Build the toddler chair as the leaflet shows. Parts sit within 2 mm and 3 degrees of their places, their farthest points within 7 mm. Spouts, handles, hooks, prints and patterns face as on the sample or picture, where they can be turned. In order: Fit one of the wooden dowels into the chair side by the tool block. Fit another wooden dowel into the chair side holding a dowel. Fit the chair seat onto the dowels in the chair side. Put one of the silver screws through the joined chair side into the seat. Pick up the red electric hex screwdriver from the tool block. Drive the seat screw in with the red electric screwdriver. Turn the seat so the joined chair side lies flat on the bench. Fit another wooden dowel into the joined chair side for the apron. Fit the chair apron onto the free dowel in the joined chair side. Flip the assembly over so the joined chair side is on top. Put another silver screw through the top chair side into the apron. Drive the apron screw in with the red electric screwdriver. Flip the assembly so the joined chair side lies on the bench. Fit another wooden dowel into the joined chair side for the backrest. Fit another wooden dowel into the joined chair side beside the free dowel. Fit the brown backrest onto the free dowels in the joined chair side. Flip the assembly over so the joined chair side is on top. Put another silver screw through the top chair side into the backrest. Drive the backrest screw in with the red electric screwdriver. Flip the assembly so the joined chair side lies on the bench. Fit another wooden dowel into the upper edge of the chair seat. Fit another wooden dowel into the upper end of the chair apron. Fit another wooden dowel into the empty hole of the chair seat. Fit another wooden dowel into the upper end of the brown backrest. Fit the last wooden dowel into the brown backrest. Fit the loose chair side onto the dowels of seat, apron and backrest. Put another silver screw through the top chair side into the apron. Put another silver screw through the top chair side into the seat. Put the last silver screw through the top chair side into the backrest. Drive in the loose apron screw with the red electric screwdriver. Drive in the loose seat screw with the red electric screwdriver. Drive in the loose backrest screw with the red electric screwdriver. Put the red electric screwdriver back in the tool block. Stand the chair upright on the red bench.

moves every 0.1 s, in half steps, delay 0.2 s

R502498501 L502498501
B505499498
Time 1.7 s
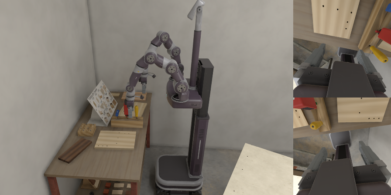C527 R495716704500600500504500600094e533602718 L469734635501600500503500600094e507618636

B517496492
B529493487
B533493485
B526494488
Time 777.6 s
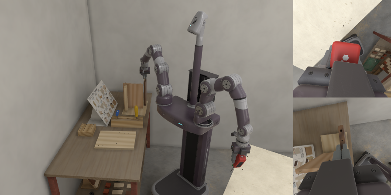C527 R495712766500591541600502496006e516622688 L636745515500600500400500498046e617627542

hold
R499502497
R498506496
R497510498
R498512499
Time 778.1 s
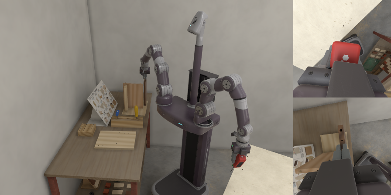C527 R495713766499591541600502496006e516622688 L636745515500600500400500498046e617627542

R499510502
R499510502
R499508502
hold
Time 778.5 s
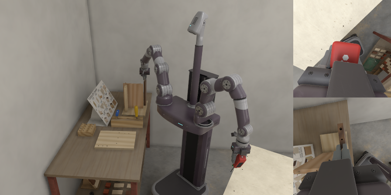C527 R495715765499591541600502496006e516623689 L636746514500600500400500498046e617627542

hold
R499504502
R499508502
R499512502
R501514503
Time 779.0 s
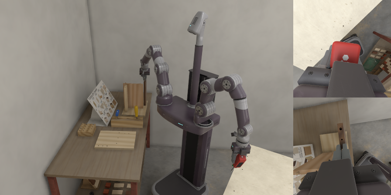C527 R495715765499591541600502496006e516623689 L636746514500600500400500498046e617627542

R501518503
R501518503
R499516502
R499512502
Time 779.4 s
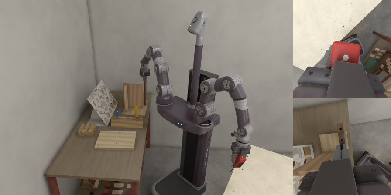C527 R495717765499591541600502497006e516624690 L636746514500600500400500498046e617627542

R499512502
hold
hold
R499510502
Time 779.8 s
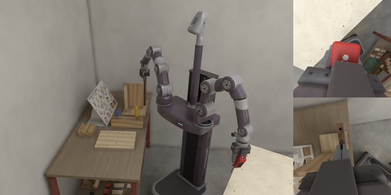C527 R495718766500591542600502496006e515624691 L637746514500600500400500498046e617627542

R499508502498500499514
R499504502
R497502501
R497496501
hold
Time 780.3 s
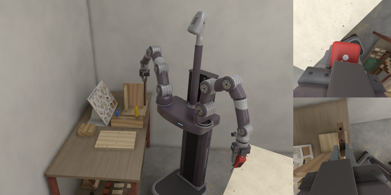C527 R495718766500591541600501496020e515625691 L636745514500600500400500498046e617627542

R499496497
hold
R498494499
R498490499
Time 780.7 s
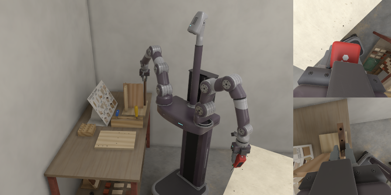C527 R495718766500591541600502497020e515624691 L636745514500600500400500498046e617627542

R499486497
R500482493
R499484490
R498488489
